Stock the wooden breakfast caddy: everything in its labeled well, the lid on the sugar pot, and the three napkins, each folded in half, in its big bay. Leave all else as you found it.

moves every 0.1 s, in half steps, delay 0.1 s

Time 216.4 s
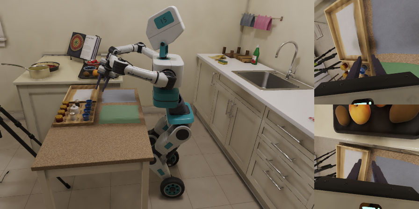C526 R392660692462592494591538515048e469601751 L401660634462592494591538515048e451594567

R567486513506500466500 L567486513504500467500
R565496513505500469500 L565496513505500469500
R561506512505500471500 L561504510505498471500
R554512509506500475500e497492494 L554510509504498475500
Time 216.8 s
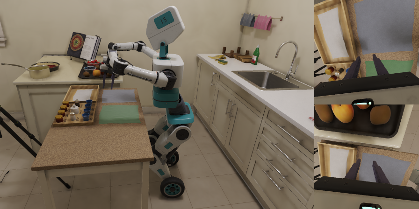C526 R406658695485599497597515516048e469598750 L416658637485599498598515516048e451594567

R546512506504500479505 L544512507502500479505
R531508505504500485500 L531508505502500486500
R519506503500500490500 L519506503501500492500
R508504501
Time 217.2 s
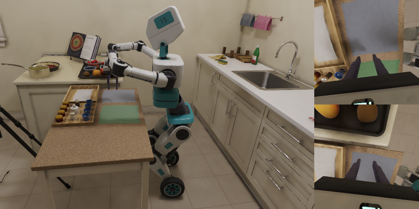C526 R415660696499600500599501517048e469597750 L425659638499600500599501517048e450597567

R502500502500500498505 L502502500500500498505
R500500500502500500497 L500500500500500500497
hold
hold
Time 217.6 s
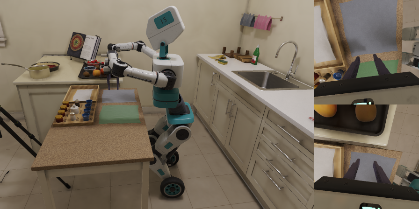C526 R416660696500600500599500517053e469598750 L426660638500600500599500516053e450598567

L500500500500500500507
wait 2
R504504499 L502504500
R508512501 L506512501
R513524504 L513522502
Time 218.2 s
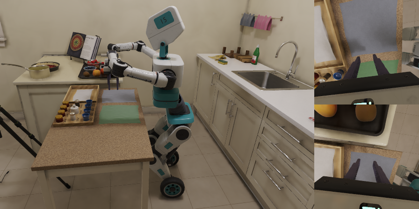C526 R416660696500600500599500517050e469598750 L426660638500600500599500516050e450598567

R517532505 L517532503
R523540504 L521540504
R525544504500502500500 L525544504
R525544506 L527546503e499514492
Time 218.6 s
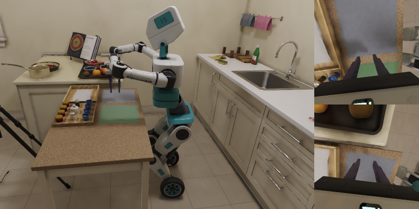C526 R420667697500600501599500517050e470601752 L429667639500600500599500516050e449601566

R525544504 L525546504e498514498
R521544504 L521542502
R517542503 L516540501
R511534502 L510536500
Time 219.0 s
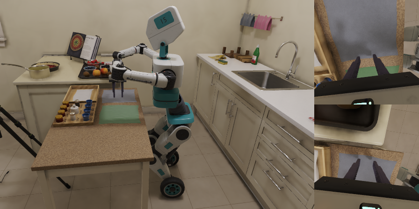C526 R425677698500600501599500516050e473605756 L434677639500600500599500516050e449604566

R504530501 L504530501
R502524500 L502524502
R500520500 L500520500500502500500
R500514500 L500514500
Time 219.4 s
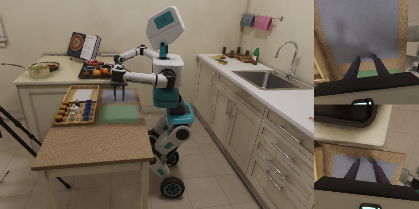C526 R427684698500600501599500516050e473607756 L436684640500600500599500516050e448608566

R500510500 L500508500
R500506500 L500506500
R500504500
hold
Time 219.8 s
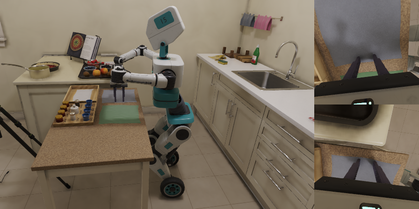C526 R427686698500600501599500516050e473608756 L436686640500600500599500516050e448609566

hold
R500504500498500500493 L500504500500500500493
hold
hold
hold
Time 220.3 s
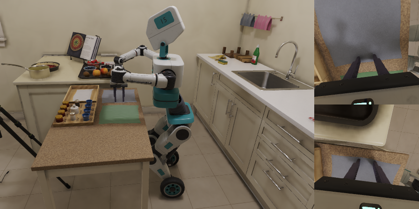C526 R427686698500600500599500516045e473608756 L436686640500600500599500515050e448609566

R498504500500500500500
hold
R498504500500500500494 L498504500500500500494
hold
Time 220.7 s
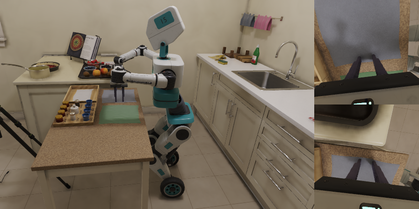C526 R427686698500600500599500516038e473608756 L436686640500600500599500515038e448609566

R500504500
hold
R500504500500500500494 L498504498500500500494
hold
hold
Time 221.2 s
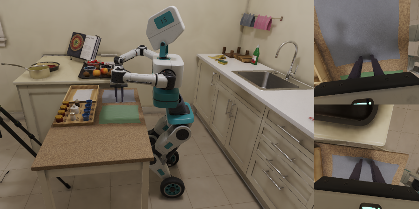C526 R427686698500600500599500516032e473608756 L436686640500600500599500515032e448609566

hold
R500504500500500500494 L500504500500500500494
hold
hold
hold
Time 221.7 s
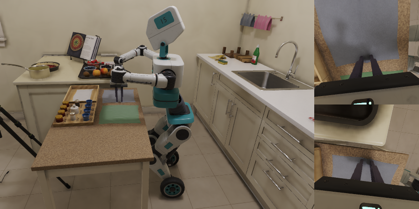C526 R427686698500600500599500516026e473608756 L436686640500600500599500515026e448609566

R498504500500500500494 L500504500500500500494
hold
hold
hold
R500504500500500500494 L500504500500500500494
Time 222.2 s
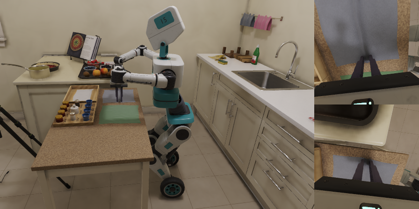C526 R427686698500600500599500516021e473608756 L436686640500600500599500515021e448609566

hold
hold
hold
R500504500498500500495 L500504500500500498495
Re502492500
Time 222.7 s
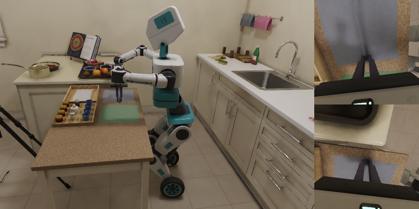C526 R427686698500600500599500516010e473608756 L436686640499600500599501516010e448609566

L502506500
hold
hold
R500504500500500500497 L502506500500500500497
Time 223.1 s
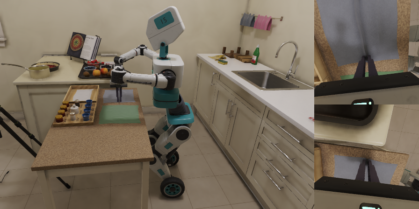C526 R427686698500600500599500516010e474607756 L436686640500600500599500516010e448609566

R500504500500500500497
R498504500
R498504500500500500495 L502504498500500498495
hold
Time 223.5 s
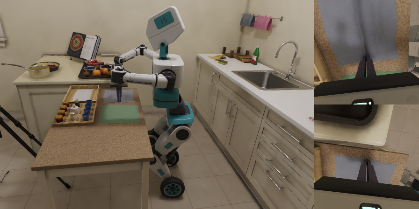C526 R427686698500600500599500516002e474607756 L436686640500600500599500516002e448609566

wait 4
R500502500
R500500500 L500500498
R498494500 L502494498
R498488500 L500488500
R500482500 L500482500
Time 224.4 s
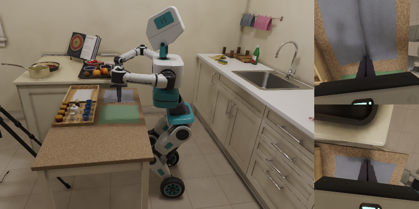C526 R427685698500600500599500516002e474607756 L436685639500600500599500516002e448609566

R500478500 L500478500
R500474500 L500474500
R500470502 L500472500
R498468500 L500468500
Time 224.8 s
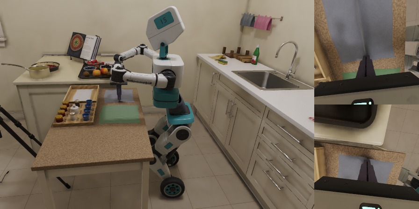C526 R427681698500600500599500516002e474606756 L436680640500600500599500516002e448606566

R498466500 L498466498
R498464500 L498464498
R498462500 L498462498
R498460498 L496460499
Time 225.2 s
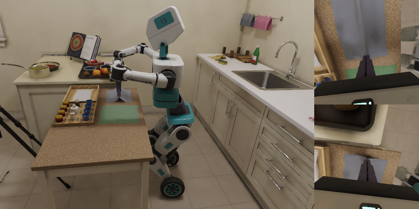C526 R426673698500600500599500516002e475603756 L436673639500600500599500516002e449603565

R498462500 L498460500
R498462500 L498462500498500500500
R498460500 L498462500
R498460500 L498460498
